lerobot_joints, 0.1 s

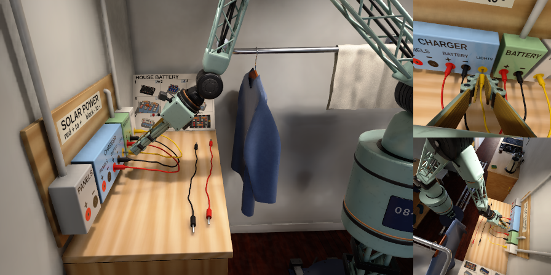R joints 83 41 121 -13 -32 5, 183 -884 121, 21 -72 -66, -96 -28 0, 14. Torso joints 195. Base. Camera 935 -405 541, -87 -26 -41, -28 96 -2
{"j1.pos": 82.7, "j2.pos": 41.4, "j3.pos": 121.3, "j4.pos": -12.8, "j5.pos": -31.7, "j6.pos": 5.0, "grip.pos": 8, "t1.pos": 194.7, "forward.pos": 0.0, "left.pos": 0.0, "turn_left.pos": 0.0}

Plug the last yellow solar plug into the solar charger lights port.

{"j1.pos": 82.6, "j2.pos": 42.2, "j3.pos": 120.3, "j4.pos": -13.0, "j5.pos": -32.3, "j6.pos": 5.4, "grip.pos": 0, "t1.pos": 194.7, "forward.pos": 0.1, "left.pos": 0.1, "turn_left.pos": 0.0}
